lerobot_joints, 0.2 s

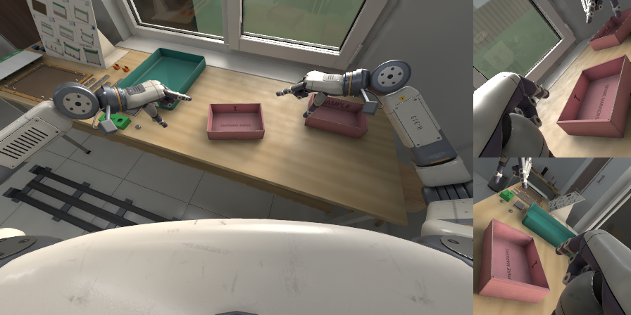R joints 34 53 -23 107 -75 61 139, 523 -182 152, 17 44 -88, 32 82 47, 71, tips 15 -12 123, 15 106 124, 6 44 74, -10 40 66, -22 39 60. L joints 31 70 -31 122 96 -37 -22, 493 190 151, 28 -38 -88, -51 72 -47, 71, tips 15 12 123, 15 -104 124, 6 -44 74, -10 -40 66, -22 -39 59. Torso joints 552. Base. Head 0 60. Camera 116 0 516, 50 0 -87, 0 -100 0
{"right_j1.pos": 34.1, "right_j2.pos": 53.0, "right_j3.pos": -23.0, "right_j4.pos": 107.0, "right_j5.pos": -75.2, "right_j6.pos": 61.1, "right_j7.pos": 138.6, "right_grip.pos": 74, "right_thumb_x.pos": 15.2, "right_thumb_y.pos": -11.8, "right_thumb_z.pos": 122.8, "right_index_x.pos": 15.1, "right_index_y.pos": 105.8, "right_index_z.pos": 123.7, "right_middle_x.pos": 6.3, "right_middle_y.pos": 43.6, "right_middle_z.pos": 73.9, "right_ring_x.pos": -9.9, "right_ring_y.pos": 40.1, "right_ring_z.pos": 66.1, "right_little_x.pos": -21.6, "right_little_y.pos": 39.2, "right_little_z.pos": 59.9, "left_j1.pos": 30.9, "left_j2.pos": 70.4, "left_j3.pos": -31.3, "left_j4.pos": 122.3, "left_j5.pos": 96.0, "left_j6.pos": -36.9, "left_j7.pos": -21.6, "left_grip.pos": 74, "left_thumb_x.pos": 15.4, "left_thumb_y.pos": 11.8, "left_thumb_z.pos": 123.0, "left_index_x.pos": 15.3, "left_index_y.pos": -104.0, "left_index_z.pos": 124.3, "left_middle_x.pos": 6.1, "left_middle_y.pos": -43.6, "left_middle_z.pos": 73.9, "left_ring_x.pos": -9.9, "left_ring_y.pos": -40.3, "left_ring_z.pos": 65.6, "left_little_x.pos": -21.6, "left_little_y.pos": -39.5, "left_little_z.pos": 59.2, "t1.pos": 551.6, "forward.pos": 0.0, "left.pos": 0.0, "turn_left.pos": 0.0, "pan.pos": 0.0, "tilt.pos": 60.2}

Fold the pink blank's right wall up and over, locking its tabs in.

{"right_j1.pos": 34.1, "right_j2.pos": 53.0, "right_j3.pos": -23.1, "right_j4.pos": 107.0, "right_j5.pos": -75.3, "right_j6.pos": 61.1, "right_j7.pos": 138.7, "right_grip.pos": 75, "right_thumb_x.pos": 15.3, "right_thumb_y.pos": -11.9, "right_thumb_z.pos": 122.7, "right_index_x.pos": 15.1, "right_index_y.pos": 105.9, "right_index_z.pos": 123.8, "right_middle_x.pos": 6.4, "right_middle_y.pos": 43.7, "right_middle_z.pos": 73.6, "right_ring_x.pos": -9.9, "right_ring_y.pos": 40.1, "right_ring_z.pos": 66.2, "right_little_x.pos": -21.4, "right_little_y.pos": 39.2, "right_little_z.pos": 59.9, "left_j1.pos": 30.7, "left_j2.pos": 70.7, "left_j3.pos": -31.3, "left_j4.pos": 122.7, "left_j5.pos": 95.9, "left_j6.pos": -36.7, "left_j7.pos": -21.3, "left_grip.pos": 73, "left_thumb_x.pos": 15.2, "left_thumb_y.pos": 11.9, "left_thumb_z.pos": 123.0, "left_index_x.pos": 15.2, "left_index_y.pos": -105.7, "left_index_z.pos": 124.4, "left_middle_x.pos": 6.1, "left_middle_y.pos": -43.2, "left_middle_z.pos": 73.2, "left_ring_x.pos": -9.9, "left_ring_y.pos": -40.2, "left_ring_z.pos": 65.0, "left_little_x.pos": -20.8, "left_little_y.pos": -39.5, "left_little_z.pos": 59.4, "t1.pos": 551.6, "forward.pos": 0.0, "left.pos": 0.0, "turn_left.pos": 0.0, "pan.pos": 0.0, "tilt.pos": 60.2}
